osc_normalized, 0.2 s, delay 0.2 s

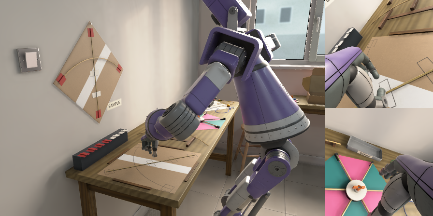R 335 -484 195, 0 0 -100, 89 -45 0, 96, tips 15 -12 123, 21 106 124, 4 106 125, -13 107 122. L 392 180 42, 0 0 -100, -79 61 0, 12, tips 17 -28 111, 16 -67 114, 6 -43 74, -10 -40 66. Base. Camera -157 1078 561, 46 -85 -27, -88 -47 -2

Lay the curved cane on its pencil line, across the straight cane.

[0.000, 0.000, 0.000, 0.000, 0.000, 0.000, -1.00, 0.000, 0.000, 0.000, 0.000, 0.000, 0.000, 0.000, 0.000, 0.000, 0.000, 0.000, 0.000, 0.000, 0.000, 0.000, 0.000, 0.000, 0.000, -0.46, -0.015, 0.025, -0.004, 0.001, -0.011, -0.004, 0.000, 0.000, 0.000, 0.000, 0.000, 0.000, 0.000, 0.000, 0.000]
